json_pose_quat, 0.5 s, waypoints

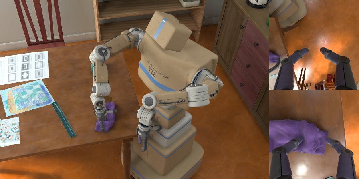R 436 -109 795, -11 3 -99, 74 67 -6, 62, tips 0 -40 146, 0 39 147. L 449 206 936, 8 -3 -100, 49 87 1, 30, tips 0 24 146, 0 -23 147. Base. Camera 1100 829 2265, -48 -50 -72, -73 69 1
{"right": {"position": [0.436, -0.109, 0.795], "rotation": [0.058, -0.407, -0.912, 0.009], "gripper": 0.062, "thumb": [0.000, -0.040, 0.146], "index": [0.000, 0.039, 0.147]}, "left": {"position": [0.449, 0.206, 0.936], "rotation": [0.040, 0.252, 0.967, -0.004], "gripper": 0.030, "thumb": [0.000, 0.024, 0.146], "index": [0.000, -0.023, 0.147]}, "base": [0.000, 0.000, 0.000]}

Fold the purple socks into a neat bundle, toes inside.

{"right": {"position": [0.440, -0.105, 0.795], "gripper": 0.063, "index": [0.000, 0.040, 0.147]}, "left": {"index": [0.000, -0.024, 0.147]}, "base": [0.000, 0.000, 0.001]}
